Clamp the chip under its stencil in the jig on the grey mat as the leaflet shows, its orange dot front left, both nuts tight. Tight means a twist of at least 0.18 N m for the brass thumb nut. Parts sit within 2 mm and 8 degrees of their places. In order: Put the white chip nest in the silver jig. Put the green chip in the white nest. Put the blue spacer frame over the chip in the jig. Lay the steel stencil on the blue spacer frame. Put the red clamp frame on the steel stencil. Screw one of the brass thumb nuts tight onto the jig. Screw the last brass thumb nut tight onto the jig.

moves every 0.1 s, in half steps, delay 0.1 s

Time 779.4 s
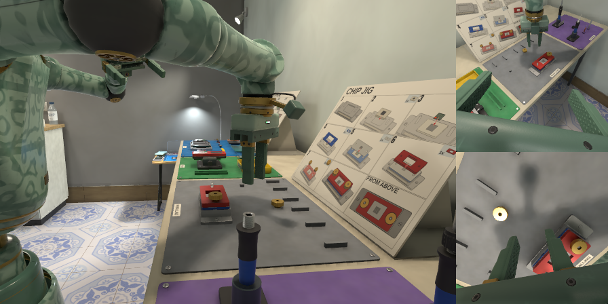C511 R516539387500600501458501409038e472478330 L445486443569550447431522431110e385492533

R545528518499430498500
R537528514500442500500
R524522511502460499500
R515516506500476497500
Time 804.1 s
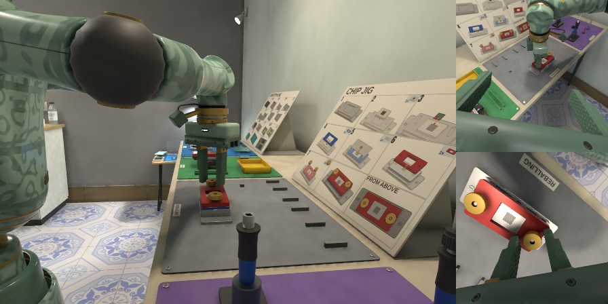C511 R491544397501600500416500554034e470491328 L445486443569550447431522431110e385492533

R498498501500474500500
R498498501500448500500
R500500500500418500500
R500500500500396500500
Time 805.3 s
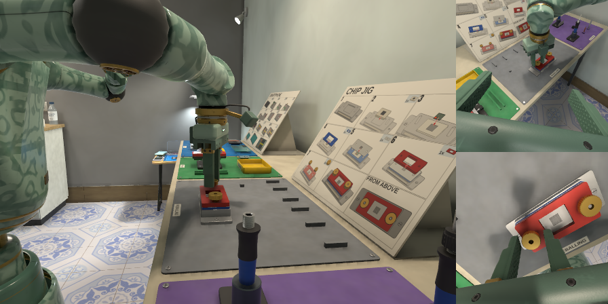C511 R491544398501600501489501401034e471482328 L445486443569550447431522431110e385492533

R499498498500382500500
R500498500500382500500
R500498500500384500500
R499498498500384500500
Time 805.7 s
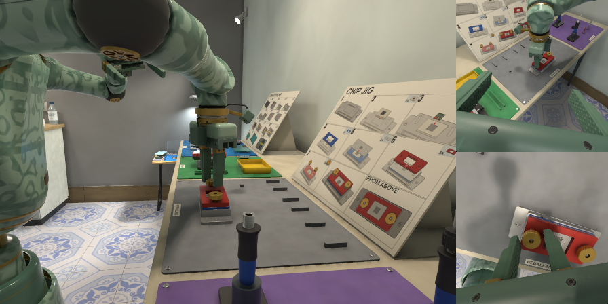C511 R491544398500600501578500437034e472477328 L445486443569549447431522431110e385492533

R500498500500382500500
R498500501500382500500
R500500500500382500500
R499498498500382500500e501478504
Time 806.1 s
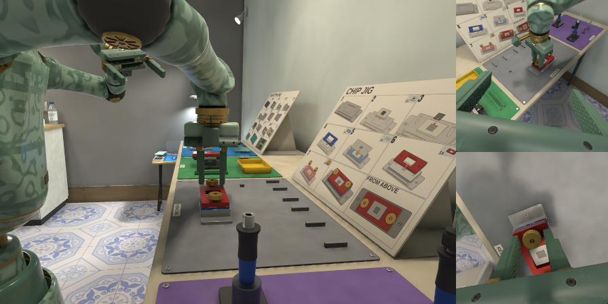C511 R491544398500600501598499520034e472474329 L445486443569549447431522431110e385492533

R499498498500382500500
R499498498500382500500
R499498498500384500500
R500498500500382500500
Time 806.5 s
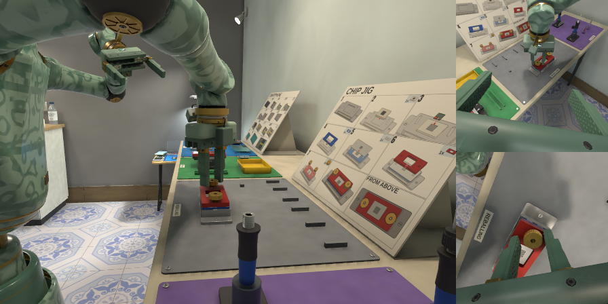C511 R491544398500600501556499583034e472471329 L445486443569549447431522431110e385492533

R498500501500382500500
R498500501499386498500
R500498500499406498500
R499498498498434501485
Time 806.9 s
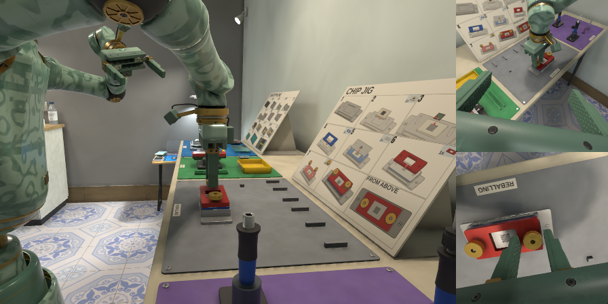C511 R491544398501600501474499596034e472468330 L445486443569549447431522431110e385492533

R499498498500464500500
hold
hold
R500500497498506501500
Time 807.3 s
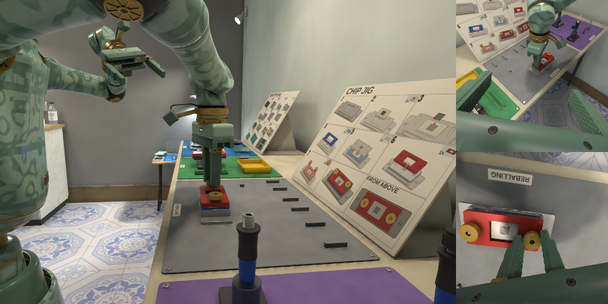C511 R491544398501600501452500588024e472467331 L445486443569549447431522431110e385492533

R500500497498526501500
R500500497500552500500
R500500497500582500500
R500500497500608500500
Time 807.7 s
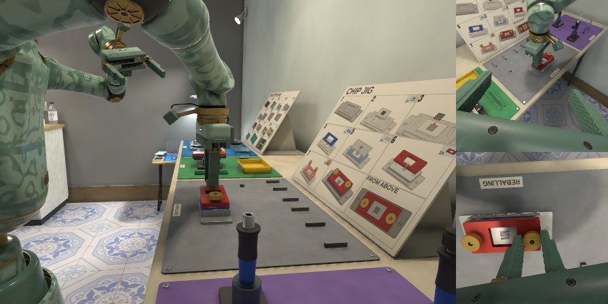C511 R491544398500600501486499599024e472469331 L445486443569549447431522431110e385492533

R500500497500618500500e499508496
R500500497500620500500
R500500497500620500500
R499500496499620498500
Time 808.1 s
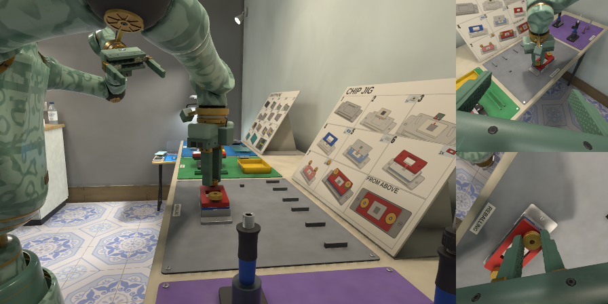C511 R491544398500600501559499581024e472470330 L445486443569549447431522431110e385492533

R499500496499622498500
R499500496500622500500
R499500496500622500500
R499500496500620500500
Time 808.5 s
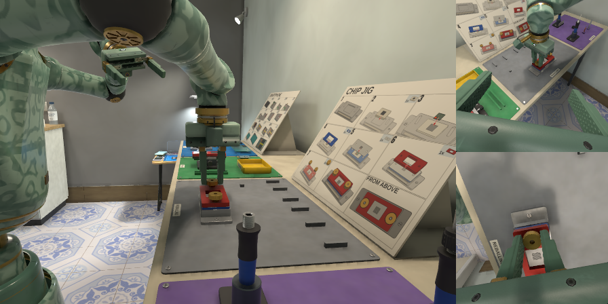C511 R491544398500600501600500506024e472474329 L445486443569549447431521431110e385492533

R498500494500620500500
R496500495500620500500
R496500495498620501500e499510498
R496500495498622501500
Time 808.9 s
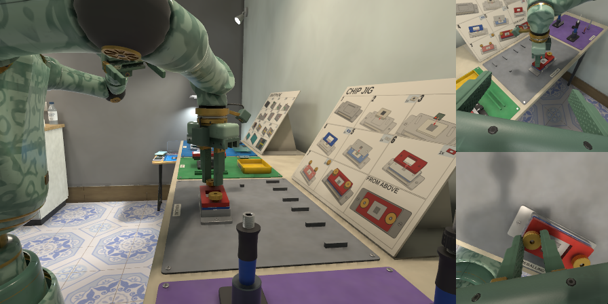C511 R491544398501600501568500426024e472478328 L445486443569550447431521431110e385492533

R496500495500620500500
R496500495500620500500
R496500498501620502500
R496500498501622502500
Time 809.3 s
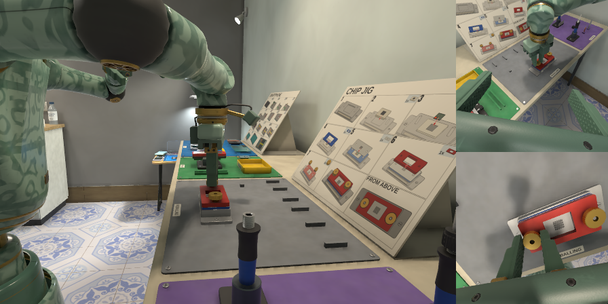C511 R491544398501600501486501401024e471481328 L445486443569550447431521431110e385492533

R496500498501620502500
R496500498501620502500
R496500498501620502500e500514503
R497500500500620500500
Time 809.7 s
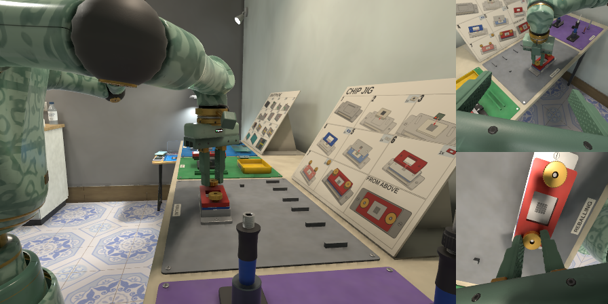C511 R491544398501600501409501459024e471486328 L445486443569550447431522431110e385492533

R497500500500620500500
R497500500501616502500
R497500500501592502500
R497500500500566500500
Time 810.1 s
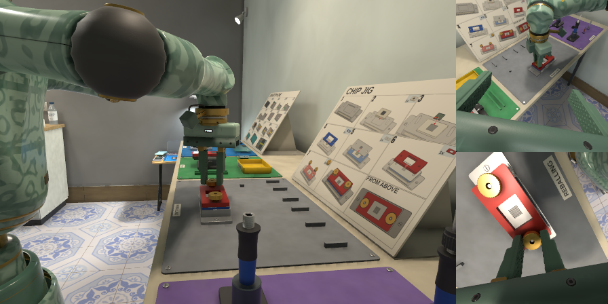C511 R491544398501600501405501532024e471489328 L445486443569550447431522431110e385492533

R497500500500536500500
hold
R499500498500502500500
hold
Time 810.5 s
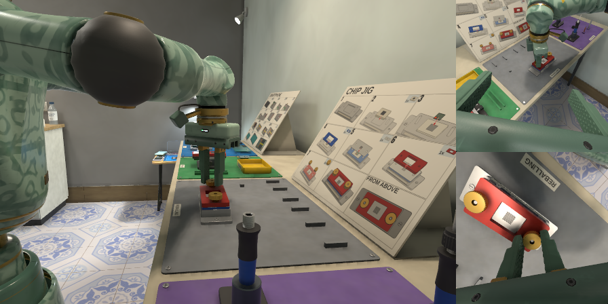C511 R491544398501600500415500553024e470491328 L445486443569549447431522431110e385492533

R500500500500500500510
R500500500500500500509
hold
hold
R497498500500496500500
